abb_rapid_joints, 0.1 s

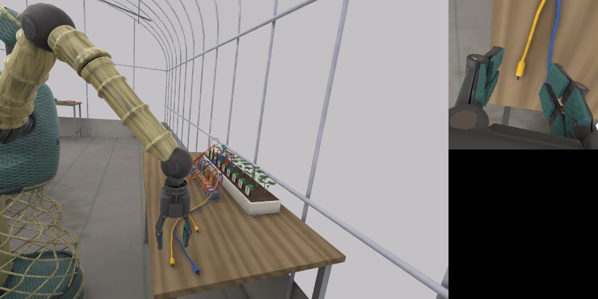R joints 146 39 -26 89 -19 -45 68, 625 -754 74, 1 0 -100, 99 -15 1, 60. Torso joints 565. Base. Camera 486 -1358 498, 40 89 -23, 92 -39 10
MoveAbsJ [146.4,39.2,-25.6,88.6,-19.4,-44.5,68.4], vmax, fine, tool0;
g_MoveTo 59.6;
Set_torso [565.0];
Set_base [0.0,0.0,0.0];

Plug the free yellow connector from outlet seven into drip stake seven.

MoveAbsJ [144.0,40.2,-24.4,88.7,-19.8,-42.4,67.0], vmax, fine, tool0;
g_MoveTo 19.6;
